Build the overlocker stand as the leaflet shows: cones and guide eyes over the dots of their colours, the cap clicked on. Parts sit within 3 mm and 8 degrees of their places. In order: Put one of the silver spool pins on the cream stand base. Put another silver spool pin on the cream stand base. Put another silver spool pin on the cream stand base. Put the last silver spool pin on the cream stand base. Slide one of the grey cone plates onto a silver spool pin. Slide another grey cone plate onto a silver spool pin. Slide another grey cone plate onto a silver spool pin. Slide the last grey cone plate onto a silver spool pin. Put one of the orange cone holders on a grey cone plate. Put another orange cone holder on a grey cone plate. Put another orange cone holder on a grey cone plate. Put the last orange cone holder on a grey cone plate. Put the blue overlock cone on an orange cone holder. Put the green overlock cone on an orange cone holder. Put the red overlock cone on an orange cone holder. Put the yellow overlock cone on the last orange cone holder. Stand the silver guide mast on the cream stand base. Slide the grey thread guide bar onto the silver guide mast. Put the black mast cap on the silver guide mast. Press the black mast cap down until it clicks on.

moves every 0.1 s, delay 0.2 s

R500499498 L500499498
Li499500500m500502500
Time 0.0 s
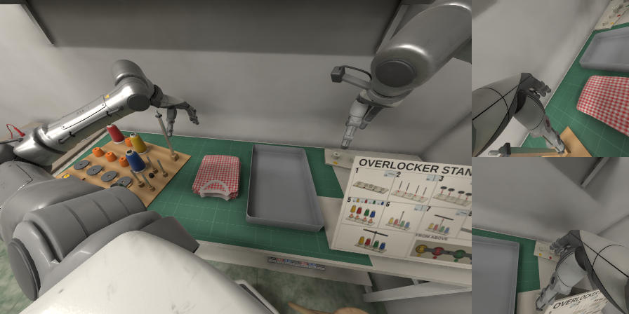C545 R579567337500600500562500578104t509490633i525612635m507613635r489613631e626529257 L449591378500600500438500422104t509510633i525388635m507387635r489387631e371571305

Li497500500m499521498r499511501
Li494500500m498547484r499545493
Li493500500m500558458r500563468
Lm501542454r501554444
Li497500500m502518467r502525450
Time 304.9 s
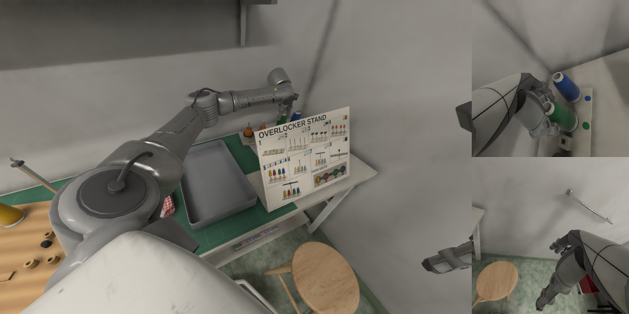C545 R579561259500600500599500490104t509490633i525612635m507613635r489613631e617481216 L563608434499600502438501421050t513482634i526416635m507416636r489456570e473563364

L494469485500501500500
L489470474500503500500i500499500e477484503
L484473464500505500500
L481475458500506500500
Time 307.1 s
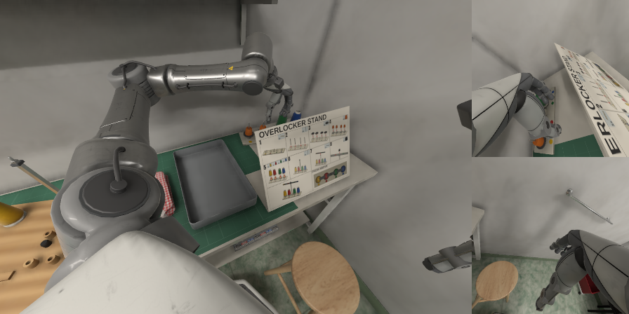C545 R579560259500600500599500490104t509490633i525612635m507613635r489613631e618481216 L539578378500600502418501443056t513485634i525413635m507413636r489456571e430544360

B486504522
B479505533
B472507543
B467508552
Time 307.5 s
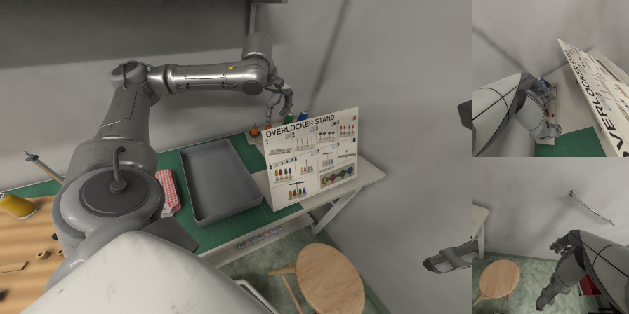C545 R579560259500600500599500490104t509490633i525612635m507613635r489613631e617480215 L538578378499600502418501443056t513485634i525413635m507413636r489456571e429544360

B462509560
B457510568
B453511574
B450511578
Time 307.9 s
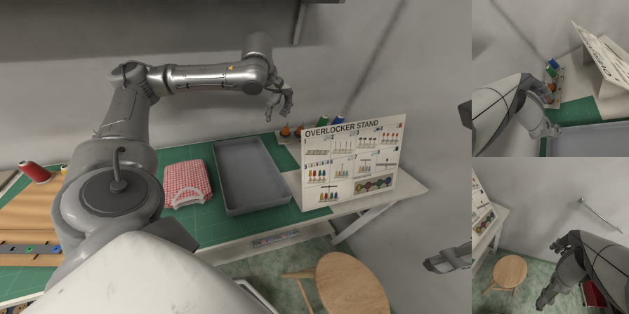C545 R579560259500600500599500490104t509490633i525612635m507613635r489613631e617480215 L539578378500600502418501443056t513485634i525413635m507413636r489456571e430544360

B448511581
B447511583
B447511584
B447511582
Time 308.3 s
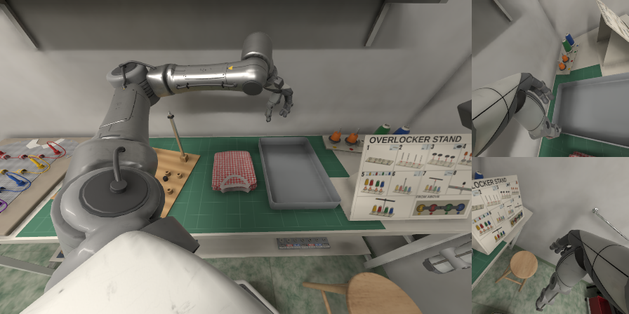C545 R579560259500600500599500490104t509490633i525612635m507613635r489613631e618480215 L539578378500600502418501443056t513485634i525413635m507413636r489456571e430544360

B449511580
B452511575
B456510570
B460510563
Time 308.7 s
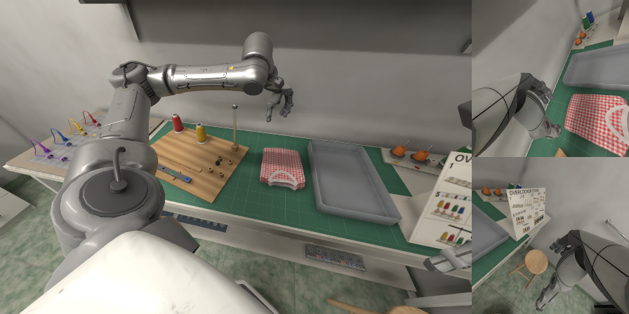C545 R579560259500600500599500490104t509490633i525612635m507613635r489613631e618481215 L539577378500600502418501443056t513485634i525413635m507413636r489456571e431544360

B465508555
B471507546
B477506537
B484505526
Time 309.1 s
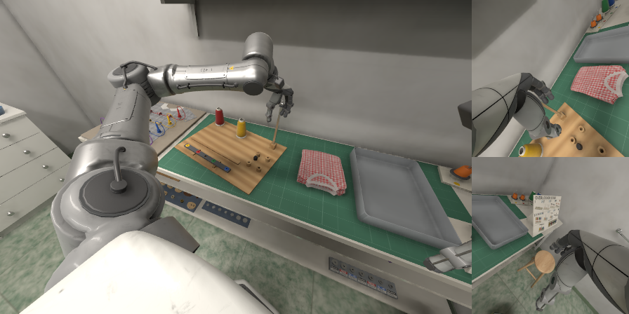C545 R580560259500600500599500490104t509490633i525612635m507613635r489613631e619481216 L540578378500600502418501443056t513485634i525413635m507413636r489456571e431545361

B491503515
hold
hold
hold
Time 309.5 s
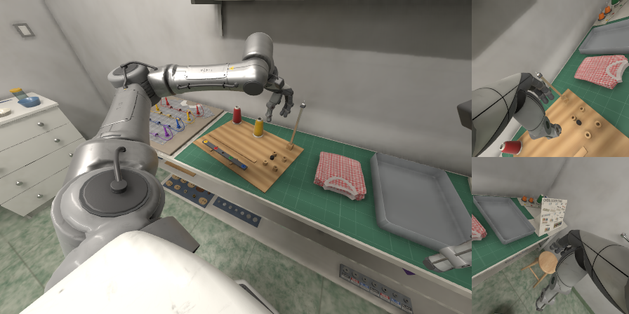C545 R580560259500600500599500490104t509490633i525612635m507613635r489613631e619481216 L540578379500600502418501443056t513485634i525413635m507413636r489456571e431545361

L499498498
hold
hold
hold
